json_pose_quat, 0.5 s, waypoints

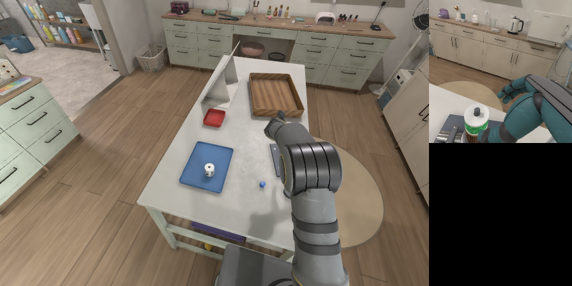R 621 -2 971, 57 -2 -82, -5 -100 -1, 58, tips 13 4 104, 18 75 105, 3 75 105. Base. Head 16 48. Camera 16 181 1555, 64 18 -74, 27 -96 0
{"arm": {"position": [0.621, -0.002, 0.971], "rotation": [0.004, 0.954, -0.025, 0.299], "gripper": 0.058, "thumb": [0.013, 0.004, 0.104], "index": [0.018, 0.075, 0.105], "middle": [0.003, 0.075, 0.105]}, "base": [0.000, 0.000, 0.000], "head": [0.278, 0.837]}

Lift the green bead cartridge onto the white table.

{"arm": {"position": [0.628, -0.005, 0.970], "rotation": [0.010, 0.950, -0.037, 0.309], "gripper": 0.056, "thumb": [0.013, 0.007, 0.104], "index": [0.018, 0.073, 0.105]}}
